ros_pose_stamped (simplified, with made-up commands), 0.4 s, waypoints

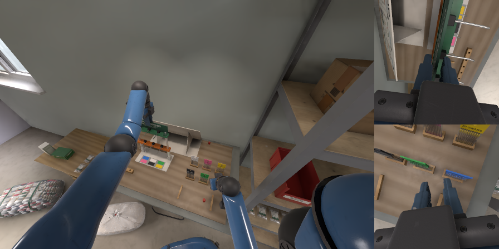R 387 -230 941, 48 -3 -88, -5 -100 1, 24. L 732 91 1132, 0 0 -100, -86 52 0, 18. Base. Head -12 44. Camera 111 -17 1673, 71 -14 -69, -20 -98 0
right_pose: {position: {x: 0.3873, y: -0.2295, z: 0.9405}, orientation: {x: 0.969, y: -0.024, z: 0.246, w: 0.010}}
right_gripper: {position: 0.0242}
left_pose: {position: {x: 0.7316, y: 0.0911, z: 1.1320}, orientation: {x: 0.491, y: -0.871, z: -0.002, w: 0.002}}
left_gripper: {position: 0.0178}
base: {forward: 0.0000, left: 0.0000, turn_left: 0.000}
head: {pan: -0.202, tilt: 0.762}

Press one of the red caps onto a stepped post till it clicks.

right_pose: {position: {x: 0.3871, y: -0.2296, z: 0.9406}, orientation: {x: 0.969, y: -0.024, z: 0.246, w: 0.010}}
left_pose: {position: {x: 0.7275, y: 0.0485, z: 1.1806}, orientation: {x: 0.536, y: -0.843, z: 0.051, w: -0.002}}
base: {forward: 0.0000, left: 0.0002, turn_left: 0.000}
